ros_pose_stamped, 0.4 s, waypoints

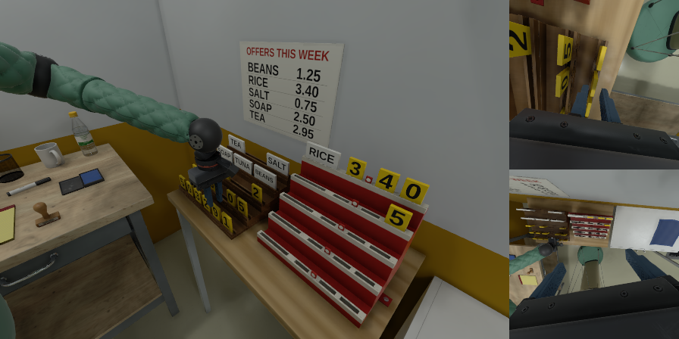R 654 -229 678, 0 0 -100, 0 -100 0, 110. L 587 129 41, 0 0 -100, -95 30 0, 22. Camera 199 -256 474, 72 45 -53, 51 -86 -3
right_pose: {position: {x: 0.6539, y: -0.2295, z: 0.6778}, orientation: {x: 1.000, y: 0.000, z: -0.001, w: 0.000}}
right_gripper: {position: 0.1100}
left_pose: {position: {x: 0.5874, y: 0.1294, z: 0.0406}, orientation: {x: -0.591, y: 0.807, z: 0.000, w: 0.000}}
left_gripper: {position: 0.0220}

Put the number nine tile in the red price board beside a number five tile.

right_pose: {position: {x: 0.6539, y: -0.2294, z: 0.6779}, orientation: {x: 1.000, y: 0.000, z: -0.001, w: 0.000}}
left_pose: {position: {x: 0.5874, y: 0.1296, z: 0.0022}, orientation: {x: -0.591, y: 0.807, z: 0.000, w: 0.000}}
